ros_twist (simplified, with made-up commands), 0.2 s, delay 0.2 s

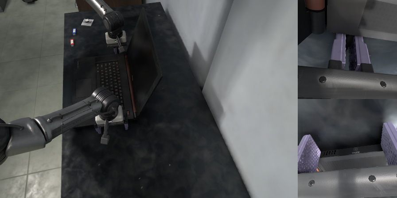R 532 -318 22, 0 0 -100, -100 -8 0, 94. L 553 116 20, -1 1 -100, -100 -9 1, 10. Base. Camera 639 -714 755, 5 57 -82, 100 -9 0

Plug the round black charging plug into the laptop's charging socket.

right_twist: {linear: {x: 0.000, y: 0.000, z: 0.000}, angular: {x: 0.00, y: 0.00, z: 0.00}}
right_gripper: {position: 0.094}
left_twist: {linear: {x: 0.000, y: 0.000, z: 0.000}, angular: {x: 0.00, y: 0.00, z: 0.00}}
left_gripper: {position: 0.033}
cmd_vel: {linear: {x: 0.000, y: 0.000}, angular: {z: 0.00}}
